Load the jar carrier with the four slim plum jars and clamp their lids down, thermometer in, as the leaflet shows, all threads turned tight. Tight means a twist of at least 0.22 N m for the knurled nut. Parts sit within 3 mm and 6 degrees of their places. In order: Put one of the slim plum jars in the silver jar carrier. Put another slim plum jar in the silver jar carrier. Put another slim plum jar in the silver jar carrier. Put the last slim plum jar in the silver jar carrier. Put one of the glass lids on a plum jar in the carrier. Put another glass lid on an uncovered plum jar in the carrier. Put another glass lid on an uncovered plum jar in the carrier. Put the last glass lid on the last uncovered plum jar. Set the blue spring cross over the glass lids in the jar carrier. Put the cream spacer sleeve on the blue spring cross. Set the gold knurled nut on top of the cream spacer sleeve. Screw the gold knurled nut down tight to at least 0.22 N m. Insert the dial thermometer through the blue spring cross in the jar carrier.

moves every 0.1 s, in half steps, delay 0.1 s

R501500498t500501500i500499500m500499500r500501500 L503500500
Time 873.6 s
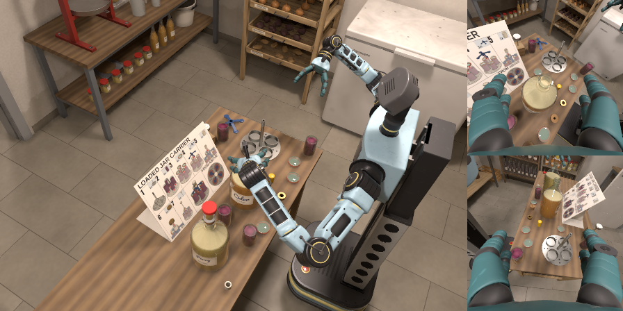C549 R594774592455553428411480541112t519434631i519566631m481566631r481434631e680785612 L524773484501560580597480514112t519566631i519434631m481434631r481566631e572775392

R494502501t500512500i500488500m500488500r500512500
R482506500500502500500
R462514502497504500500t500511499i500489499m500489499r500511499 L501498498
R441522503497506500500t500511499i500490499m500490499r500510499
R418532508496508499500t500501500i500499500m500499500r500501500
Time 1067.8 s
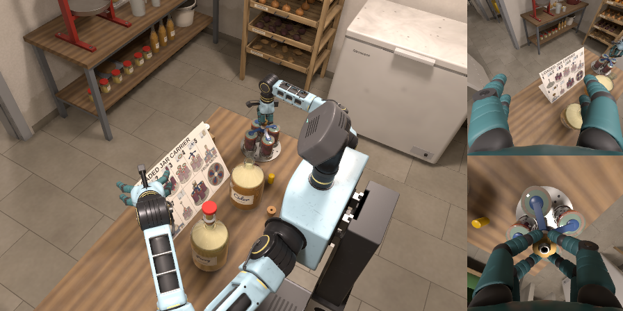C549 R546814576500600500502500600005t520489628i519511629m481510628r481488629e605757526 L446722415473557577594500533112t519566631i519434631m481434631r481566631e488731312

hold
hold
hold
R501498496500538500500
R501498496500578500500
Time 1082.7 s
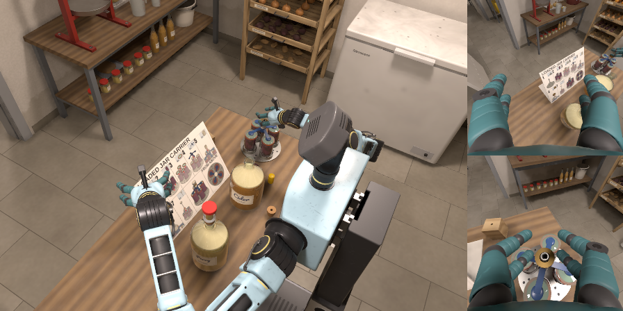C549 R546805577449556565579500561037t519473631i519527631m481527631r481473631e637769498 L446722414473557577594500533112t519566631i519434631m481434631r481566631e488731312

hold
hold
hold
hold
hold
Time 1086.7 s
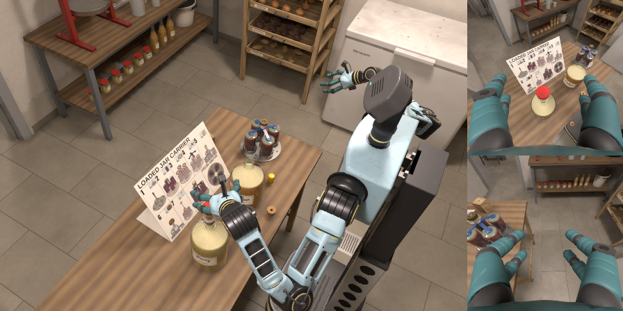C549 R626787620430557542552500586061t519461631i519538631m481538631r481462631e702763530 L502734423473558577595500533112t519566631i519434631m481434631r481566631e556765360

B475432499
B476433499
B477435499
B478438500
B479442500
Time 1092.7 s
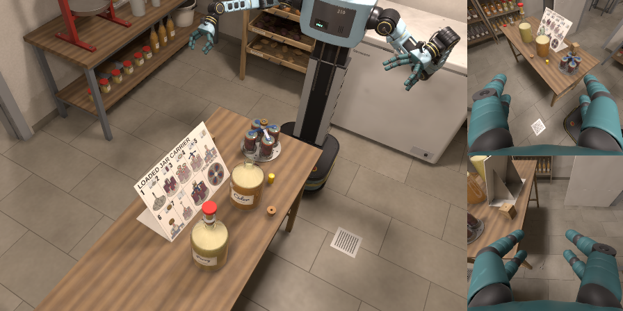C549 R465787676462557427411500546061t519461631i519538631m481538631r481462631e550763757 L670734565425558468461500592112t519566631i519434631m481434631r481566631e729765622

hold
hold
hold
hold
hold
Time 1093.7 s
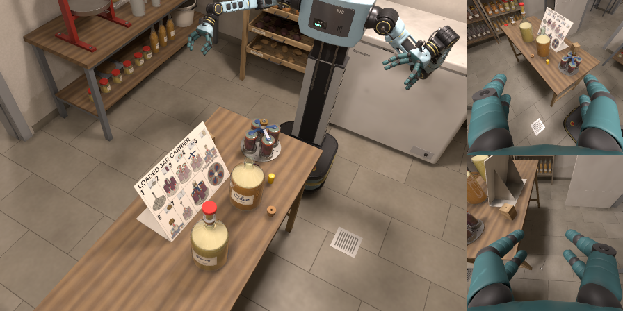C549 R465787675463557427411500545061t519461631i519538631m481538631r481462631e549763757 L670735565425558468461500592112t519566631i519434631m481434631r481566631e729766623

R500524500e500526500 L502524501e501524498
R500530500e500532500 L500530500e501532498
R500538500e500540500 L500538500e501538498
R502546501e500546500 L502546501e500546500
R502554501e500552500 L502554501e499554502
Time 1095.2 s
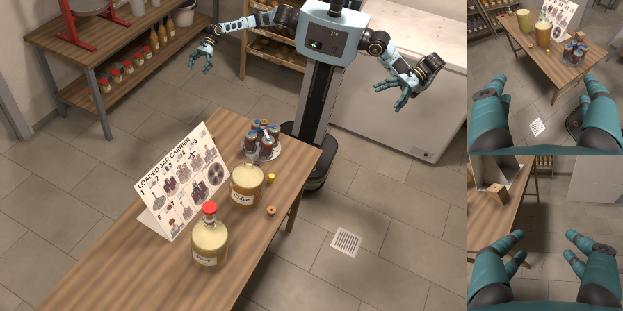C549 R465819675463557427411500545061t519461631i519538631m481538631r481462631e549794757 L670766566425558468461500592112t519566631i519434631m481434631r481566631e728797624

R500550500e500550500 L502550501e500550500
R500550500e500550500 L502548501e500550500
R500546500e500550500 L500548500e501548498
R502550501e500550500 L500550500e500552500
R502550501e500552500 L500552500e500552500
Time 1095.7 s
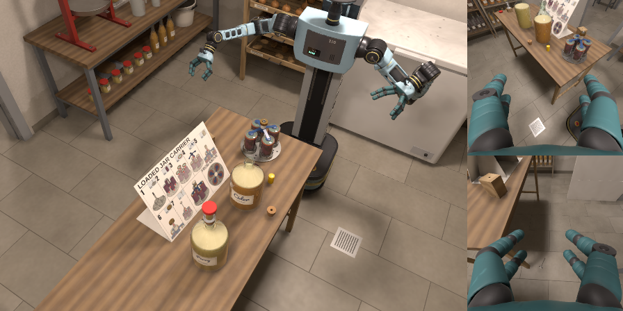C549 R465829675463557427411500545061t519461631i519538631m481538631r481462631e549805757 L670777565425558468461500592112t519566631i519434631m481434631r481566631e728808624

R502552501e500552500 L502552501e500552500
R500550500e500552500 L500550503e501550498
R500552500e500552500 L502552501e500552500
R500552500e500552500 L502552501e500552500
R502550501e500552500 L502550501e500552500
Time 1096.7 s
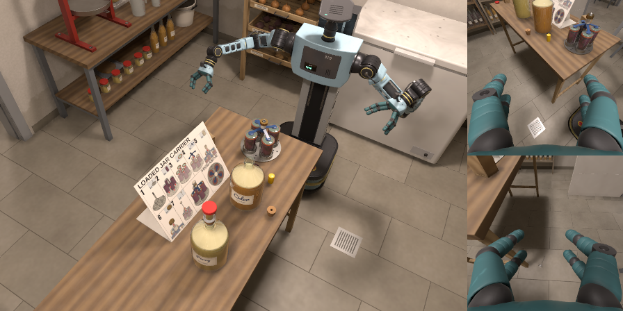C549 R465852675463557427411500545061t519461631i519538631m481538631r481462631e549827757 L670800565425558468461500592112t519566631i519434631m481434631r481566631e728830624

R500548503e500550500 L500548503e501548498
R502550501e500552500 L502550501e500552500
R502552501e500552500 L502552501e500552500
R500552500e500552500 L500552500e500552500
R500550500e500550500 L500550500e500550500
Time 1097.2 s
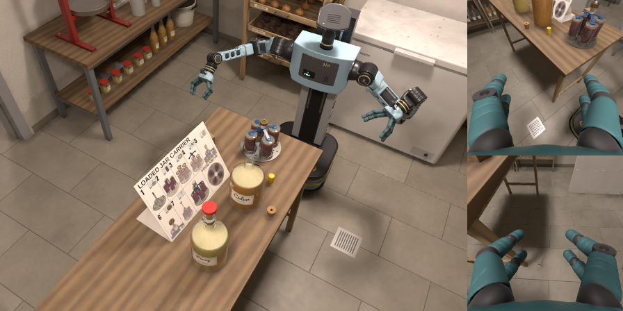C549 R465863675463557427411500545061t519461631i519538631m481538631r481462631e549839757 L670811566425557468461500592112t519566631i519434631m481434631r481566631e728842624

R500548500e500548500 L500548500e501548498
R502548501e500550500 L502548501e500548500
R502548501e500550500 L502548501e501550498
R502550501e500552500 L502552501e500552500
R500552500e500552500 L502552501e500552500
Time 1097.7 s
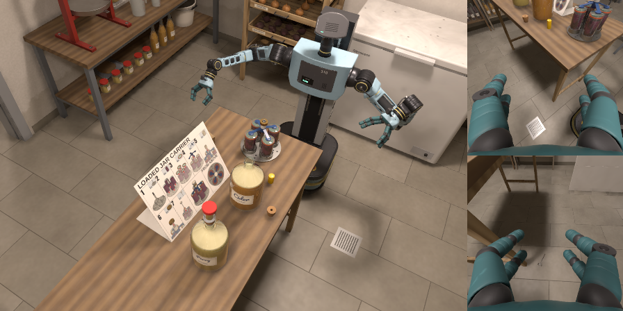C549 R465874675463557427411500545061t519461631i519538631m481538631r481462631e549850757 L670822566425558468461500592112t519566631i519434631m481434631r481566631e728852624

R500552500e500552500 L500552500e500552500
R500548500e500550500 L500548500e501550498
R500542500e499548502 L500542500e502544494
R500534500e499544502 L502534501e504538493
R502526501e499534502 L502526501e504530495
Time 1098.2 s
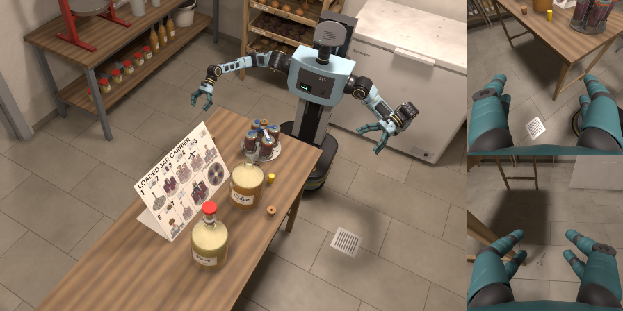C549 R465884675463557427411500545061t519461631i519538631m481538631r481462631e549860757 L670832565425558468461500592112t519566631i519434631m481434631r481566631e728863623

R502518501e500522500 L502518501e501520498
hold
hold
L499502502
hold
hold
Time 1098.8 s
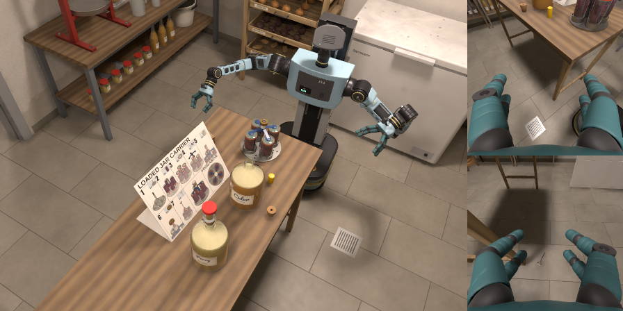C549 R465887675463557427411500545061t519461631i519538631m481538631r481462631e549863757 L670834566425558468461500592112t519566631i519434631m481434631r481566631e729865623

hold
R500502500 L502502501
R500506500e500506500 L502506501e500506500
R500514500e500514500 L502514501e500514500
R500522500e500524500 L500524500e501524498
R500532500e500534500 L500532500e501532498
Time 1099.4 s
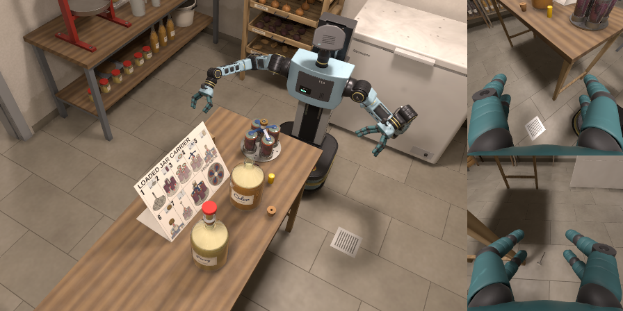C549 R465888675463557427411500545061t519461631i519538631m481538631r481462631e549865757 L670836566425558468461500592112t519566631i519434631m481434631r481566631e729867623

R502540501e500542500 L500542500e501542498
R502550501e500550500 L502550501e500550500
R502558501e500554500 L502558501e497558503
R500566500e501558498 L502566501e496564507
R500564500e501556498 L500564500e496562505
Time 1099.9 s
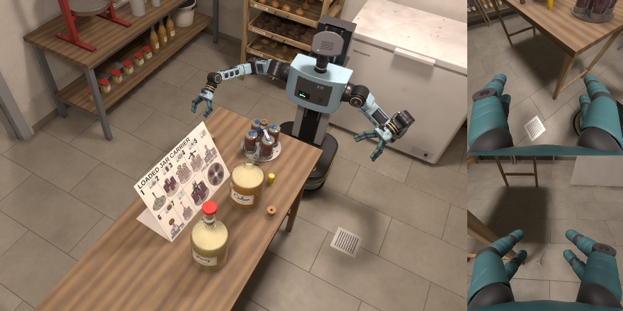C549 R465898675463557427411500545061t519461631i519538631m481538631r481462631e549876757 L670846566425558468461500592112t519566631i519434631m481434631r481566631e728878624

R500558500e501556498 L500558500e497556503
R499550502e500550500 L500548500e501550498
R499548502e500550500 L502548501e501548498
R502550501e500550500 L502550501e500550500
R502550501e500550500 L502550501e500550500
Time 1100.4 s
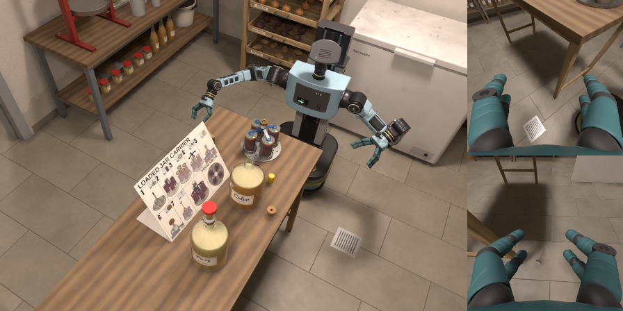C549 R465911675463557427411500545061t519461631i519538631m481538631r481462631e549887757 L670858566425558468461500592112t519566631i519434631m481434631r481566631e728890624

R502552501e500552500 L500552500e500552500
R500554500e500552500 L500554500e500554500
R500552500e500554500 L500552500e500554500
R500550500e500552500 L502550501e500552500
R500546500e500550500 L502548501e501550498
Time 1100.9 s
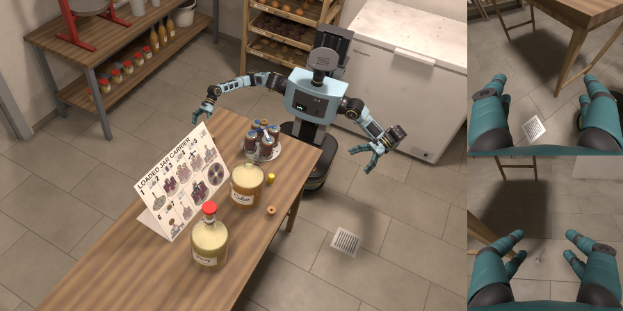C549 R465922675463557427411500545061t519461631i519538631m481538631r481462631e549899757 L670870565425557468461500592112t519566631i519434631m481434631r481566631e728901624

R500550500e500552500 L502552501e500552500
R500550500e500552500 L500552500e500552500
R500550500e500552500 L500550500e500550500
R502552501e500550500 L499550502e500550500
R502552501e500550500 L499550502e500550500
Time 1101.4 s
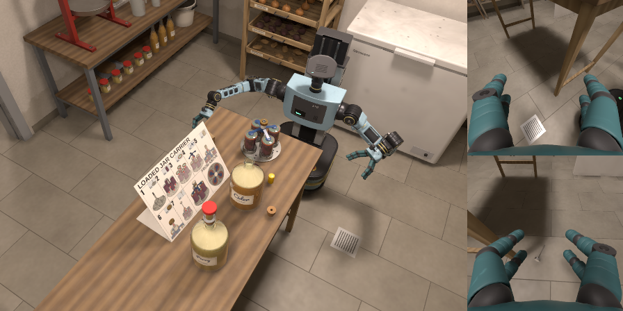C549 R465933675463557427411500545061t519461631i519538631m481538631r481462631e549910757 L670881565425558468461500592112t519566631i519434631m481434631r481566631e728913624

R502550501e500550500 L502550501e500550500
R500548500e500550500 L502550501e500550500
R500550500e500550500 L502550501e500550500
R500548500e500550500 L500548500e501550498
R500552500e500552500 L500550500e500550500
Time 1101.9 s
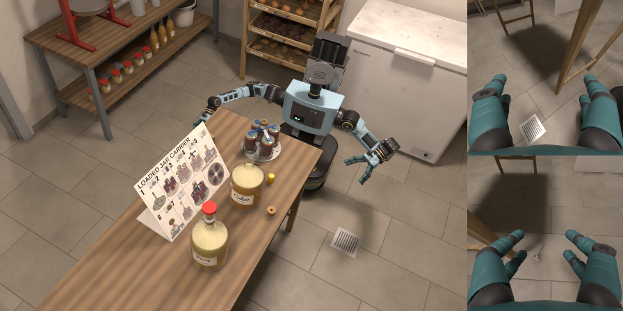C549 R465944675463557427411500545061t519461631i519538631m481538631r481462631e549921757 L670892566425558468461500592112t519566631i519434631m481434631r481566631e728924624

R500550500e500552500 L500550500e500550500
R500552500e500552500 L500552500e500552500
R499550502e500552500 L500550500e500552500
R500550500e500550500 L502550501e500552500
R500548500e500550500 L502548501e500550500
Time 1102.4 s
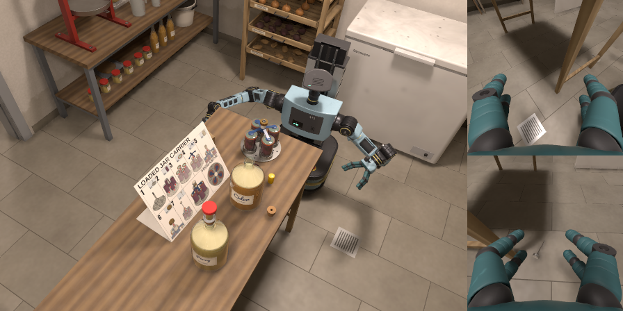C549 R465956675463557427411500545061t519461631i519538631m481538631r481462631e549932757 L670903565425558468461500592112t519566631i519434631m481434631r481566631e728935624

R502548501e500550500 L502550501e500550500
R502546501e500550500 L500548500e501548498
R500540500e499548502 L500542500e504544495
R500532500e497540503 L500532500e504536493
R500522500e499528502 L500522500e504526495
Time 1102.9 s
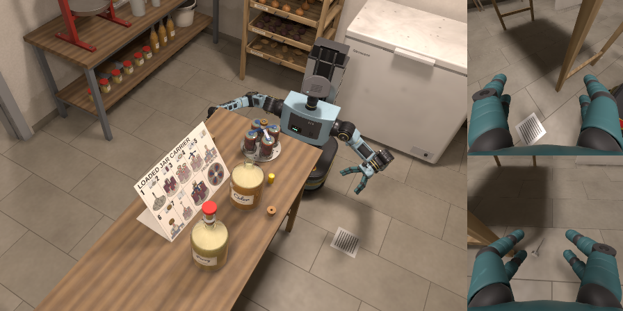C549 R465965675463557427411500545061t519461631i519538631m481538631r481462631e549942757 L670913566425558468461500592112t519566631i519434631m481434631r481566631e728945623

R500512500 L500512500
R500506500
hold
hold
hold
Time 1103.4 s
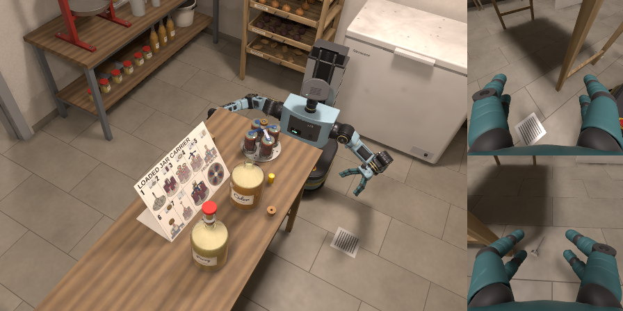C549 R465968675463557427411500545061t519461631i519538631m481538631r481462631e548944757 L670915565425558468461500592112t519566631i519434631m481434631r481566631e729946623

R503514503503494500500
R505528507505486497500
R510550510511474496500
R511564514515464494500
R516578518519450495500
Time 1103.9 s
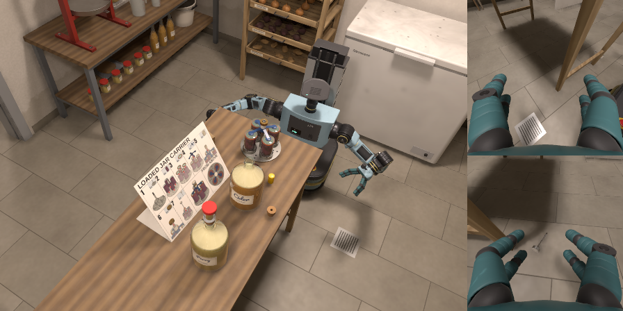C549 R466975677474562426406500534061t519461631i519539631m481538631r481462631e546944756 L670915565425558468461500592112t519566631i519434631m481434631r481566631e729946623

R518586520524440496500
R519590521528428497500
R522590521531420500500
R522584518533412504500
R521576515534408509500
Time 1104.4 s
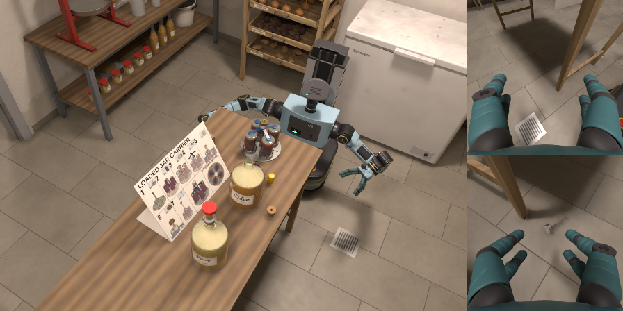C549 R472995681513576436402500480061t519461631i519539631m481538631r481462631e532941749 L670915565425558468461500592112t519566631i519434631m481434631r481566631e729946623

R519568508534402515500e417456437
R517560504534398522500
R515552497531394528500
R514546489528392533500
R512540476522392539500
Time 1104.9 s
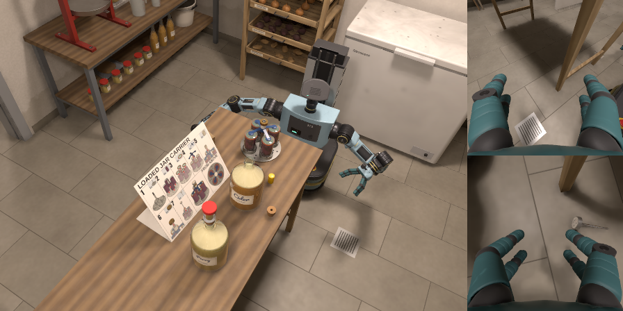C549 R476999681533591477444499417061t519461631i519539631m481538631r481462631e517934735 L670915565425558468461500592112t519566631i519434631m481434631r481566631e729946623

R509536466516392544500
R505532453508392548500
R504528438501394547500
R498526426493402546500
R494526418487412544500
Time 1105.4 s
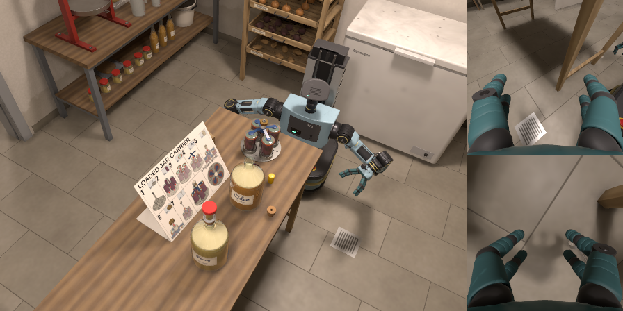C549 R476999672507600501522500402061t519461631i519539631m481538631r481462631e515935729 L670915565425558468461500592112t519566631i519434631m481434631r481566631e729946623

R490524417484428539500
R489524424482442532500
R491518441487462523500
R494514459489476514500
R496510476494488508500
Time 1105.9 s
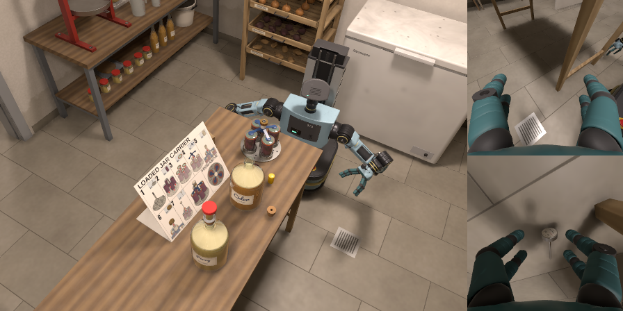C549 R474999657486599491560501420061t519461631i519539631m481538631r481462631e516941725 L670915565425558468461500592112t519566631i519434631m481434631r481566631e729946623

hold
R498502496
hold
hold
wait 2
R500514497
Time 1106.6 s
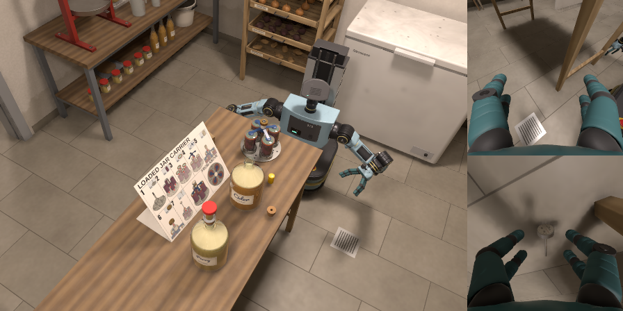C549 R473999655485598489562500421061t519461631i519539631m481538631r481462631e516942724 L670915565425558468461500592112t519566631i519434631m481434631r481566631e729946623

R498528496497500500500
R497546495
R497556495
R497566495
R497568495
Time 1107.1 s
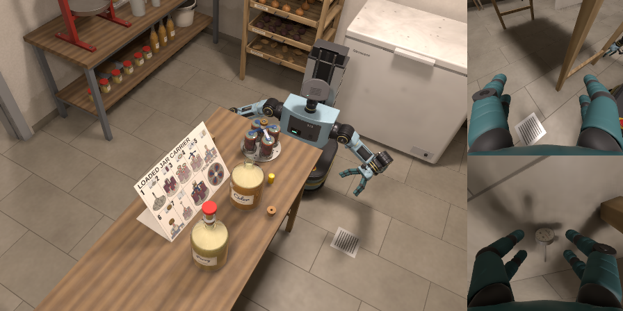C549 R473999654485598488562499421061t519461631i519539631m481538631r481462631e519947720 L670915565425558468461500592112t519566631i519434631m481434631r481566631e729946623

R495562496
R497552497
R497538497
R498526499
hold
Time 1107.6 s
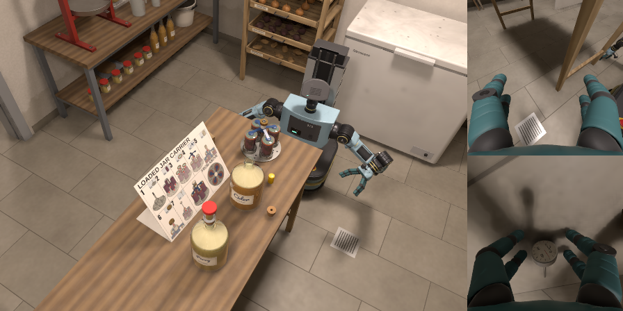C549 R472999653485598488562499421061t519461631i519539631m481538631r481462631e522953713 L670915565425558468461500592112t519566631i519434631m481434631r481566631e729946623

hold
R500500500500502500500
hold
hold
hold
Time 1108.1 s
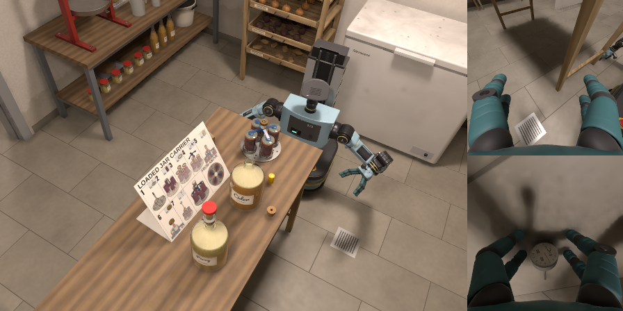C549 R472999653485598488561500421061t519461631i519539631m481538631r481462631e522953713 L670915565425558468461500592112t519566631i519434631m481434631r481566631e729946623

hold
hold
hold
R498500499
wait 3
R500498500t499500500
R500496500t499506500i500494500m500494500r500506500
Rt500503500i500496500m500496500r500504500
Rt500512498i500481497m500481497r500519497
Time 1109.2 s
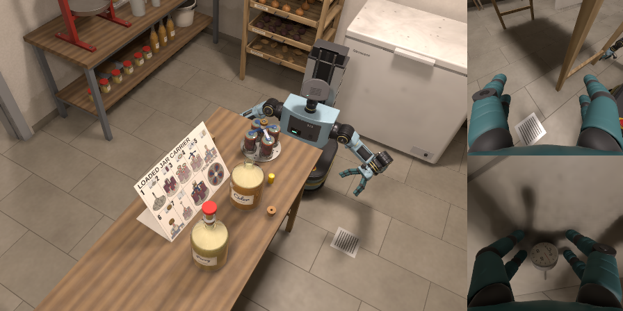C549 R472999653485598488561500421056t518464631i519536631m481536631r481464631e522953712 L670915565425558468461500592112t519566631i519434631m481434631r481566631e729946623

Rt500505500i500496500m500496500r500504500
Rt500505500i500495500m500496500r500504500
Rt500506499i500491498m500489498r500511498
Rt500516496i500475492m500473492r500527492
Rt500521493i500467486m500465485r500535485
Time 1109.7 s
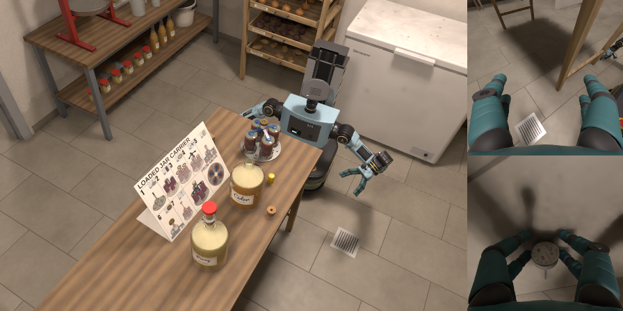C549 R472999653485598488561500421032t518475630i519523630m481528631r481472631e522953712 L670915565425558468461500592112t519566631i519434631m481434631r481566631e729946623

Rt500495501i500509502m500500501r500500501
Rt500487504
hold
Ri500511503m500499500r500501500
Ri500504501r500502499
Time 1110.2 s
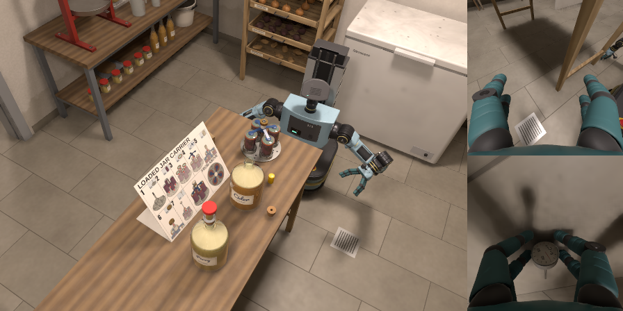C549 R472999653485598488561500421035t518473631i519525630m481529632r481471632e522953713 L670915565425558468461500592112t519566631i519434631m481434631r481566631e729946623

Rm500498499
R500498500r500503499
R500484500m500497499
R500468500
R500450500r500503499
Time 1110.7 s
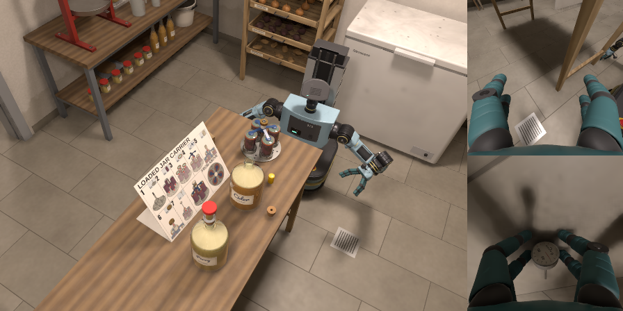C549 R472999653485598488561500421038t518473631i519527631m481529631r481472631e521952714 L670915565425558468461500592112t519566631i519434631m481434631r481566631e729946623

R500440500m500497499
R500430500m500496499r500504499
R500428500
R500426500
R500428500
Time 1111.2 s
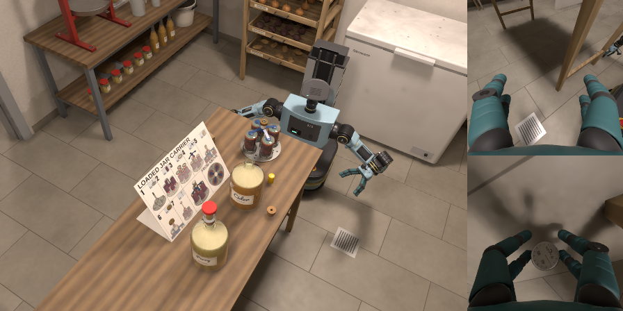C549 R472999653485598488561500421038t518473631i519527631m481528631r481472631e518945720 L670915565425558468461500592112t519566631i519434631m481434631r481566631e729946623

R500426500m500496499
R500426500m500495499r500505499
R500428500
R499434502
R500446500500500500500m500495500
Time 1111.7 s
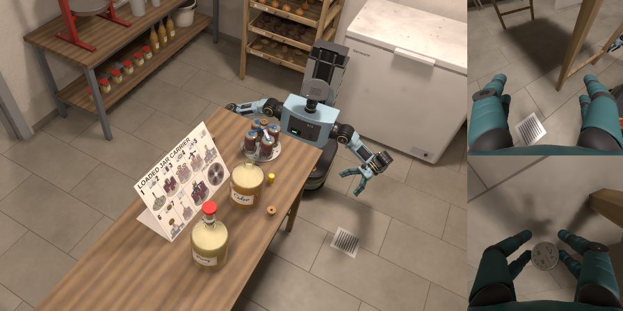C549 R472999653485598488561500421038t518473631i519527631m481528631r481472631e514937725 L670915565425558468461500592112t519566631i519434631m481434631r481566631e729946623

R500460500r500505500
R500474500
R499486502m500494499
R500492500r500506499
hold
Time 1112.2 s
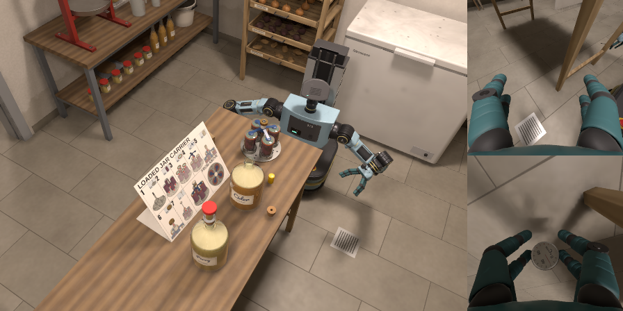C549 R472999653485598488561500421038t518473631i519527631m481528631r481472632e513934726 L670915565425558468461500592112t519566631i519434631m481434631r481566631e729946623

hold
hold
R499490504503508497500r500507499
R497480510505518491500
R496468515509532486500r500507498
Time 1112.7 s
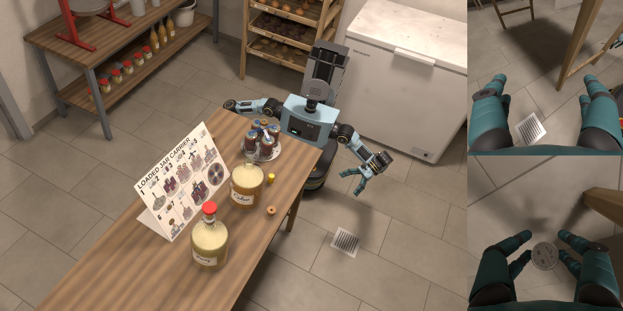C549 R472999654486599490558500418038t518473631i519527631m481528631r481472632e513933726 L670915565425558468461500592112t519566631i519434631m481434631r481566631e729946623

R493462518511544480500m500493498
R490458518512556476500
R490456518511566470500
R490456518508572468500
R493458518507576467500
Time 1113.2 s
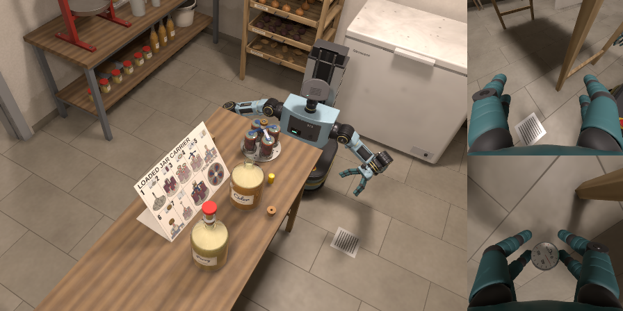C549 R470996658503600499519499402038t518473631i519527631m481528631r481472631e512934721 L670915565425558468461500592112t519566631i519434631m481434631r481566631e729946623

R492460519501578467500
R493464518498578467500r500508499
R490464518494578467500m500493499
R492466516490578468500
R492468516486578470500
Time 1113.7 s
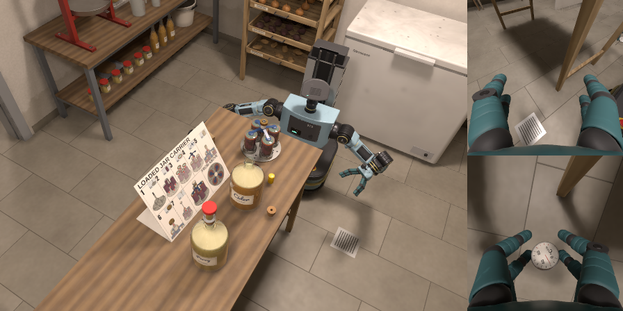C549 R469988661526596488460499408038t518473631i519527631m481528631r481472631e511934719 L670915565425558468461500592112t519566631i519434631m481434631r481566631e729946623

R493468518483578473500r500508498
R493468518480578474500m500492498
R495466516478576477500
R495466516474574479500m500491498
R496466517473570483500
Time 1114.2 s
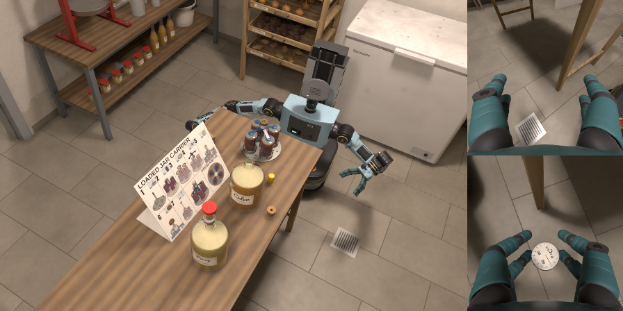C549 R467981664527586457416499446038t518473631i519527631m481528631r481473631e516936730 L670915565425557468461500592112t519566631i519434631m481434631r481566631e729946623

R495464519472566487500
R495464519472564490500
R495462519472560493500
R495462519471554494500
R496464517474544497500
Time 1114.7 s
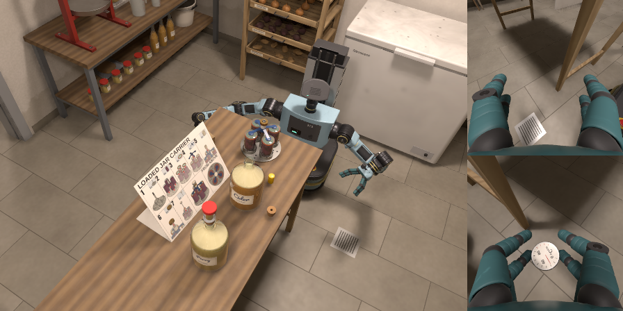C549 R466972667506572431400499491038t518473631i519527631m481528631r481473631e529948739 L670915565425558468461500592112t519566631i519434631m481434631r481566631e729946623

R496466515478536498500m500491498
R497472513484526500500m500490498
R498476509487518500500
R499486507492510501500
R497490503494506501500
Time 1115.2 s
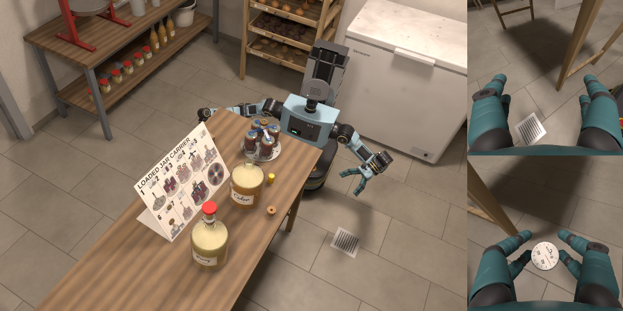C549 R465966670491563423401500511038t518473631i519527631m481528631r481472631e537953741 L670915565425558468461500592112t519566631i519434631m481434631r481566631e729946623

hold
Rr500509498
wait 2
R502498501 L502498501
R502492501e500490503 L502494501e499494502
R502486501e500484503 L502486501e499488502
R500476500e499476502 L502478501e499478502
